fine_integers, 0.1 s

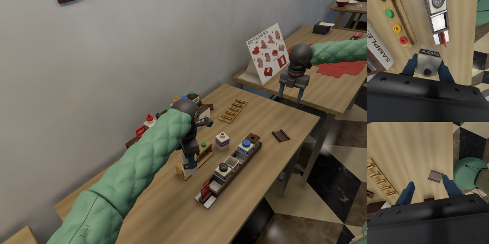R 644 -360 182, 0 0 -100, -98 -18 0, 70. L 652 233 198, 1 1 -100, -93 36 0, 48. Camera 216 522 807, 64 -42 -64, -60 -79 -9
64390,-35981,18216,-24105,20139,12,7029,65153,23300,19804,-17671,25842,34,4848

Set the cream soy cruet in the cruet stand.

64397,-36000,18244,-24108,20130,8,7030,62101,19000,19457,-21464,22907,-21,3860
